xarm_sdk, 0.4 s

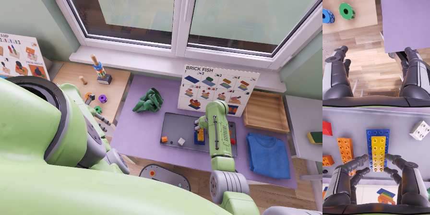R 448 -103 67, -1 0 -100, -27 96 0, 35, tips 18 -24 146, 18 27 147, -18 26 146, -18 -25 146. L 234 445 197, 0 0 -100, 0 -100 0, 126, tips 18 74 147, 18 -74 147, -18 -74 147, -18 74 147. Base. Camera 92 24 896, 43 16 -89, 35 -94 0
right.set_servo_cartesian([448.4, -103.1, 67.1, 179.8, -0.6, -164.1])
right.set_gripper_position(239)
right.move_thumb(18.3, -24.4, 146.3)
right.move_index(18.4, 27.0, 146.7)
right.move_middle(-18.4, 26.4, 146.3)
right.move_ring(-18.4, -24.5, 145.9)
left.set_servo_cartesian([234.3, 445.2, 196.6, 179.9, 0.1, 0.0])
left.set_gripper_position(850)
left.move_thumb(18.5, 74.0, 146.6)
left.move_index(18.4, -74.1, 146.5)
left.move_middle(-18.4, -74.1, 146.5)
left.move_ring(-18.4, 74.1, 146.5)
base.move(0.0, 0.0, 0.0)

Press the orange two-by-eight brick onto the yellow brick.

right.set_servo_cartesian([467.5, -158.5, 78.6, 179.7, -0.1, -166.9])
right.set_gripper_position(253)
right.move_thumb(18.3, -26.4, 146.3)
right.move_index(18.4, 26.9, 146.6)
right.move_middle(-18.4, 26.3, 146.2)
right.move_ring(-18.4, -27.1, 146.9)
left.set_servo_cartesian([234.3, 445.0, 196.5, 180.0, 0.1, 0.0])
base.move(0.0, -0.2, 0.0)
